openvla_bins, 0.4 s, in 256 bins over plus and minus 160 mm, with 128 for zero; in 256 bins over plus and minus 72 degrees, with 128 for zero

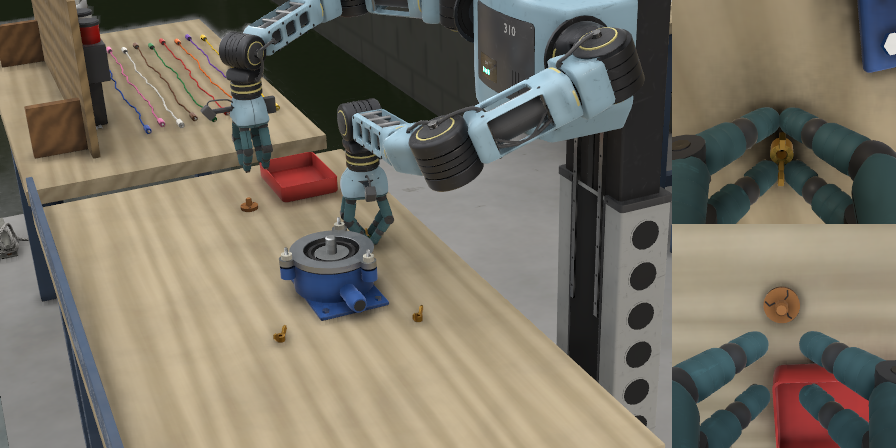R -161 -125 2189, 6 90 42, -33 -38 86, 17, tips 19 -17 131, 19 17 131, -19 17 131, -19 -17 131. L 56 18 2044, 6 90 42, -99 11 -8, 0, tips 19 5 131, 19 -10 131, -19 -11 131, -19 7 131. Base. Camera 907, -6 -90 -42

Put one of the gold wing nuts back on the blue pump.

128 128 128 128 128 128 40 128 128 128 128 128 128 128 128 128 128 128 128 127 117 123 128 127 127 0 128 127 128 128 131 128 128 128 128 128 128 127 128 128 128
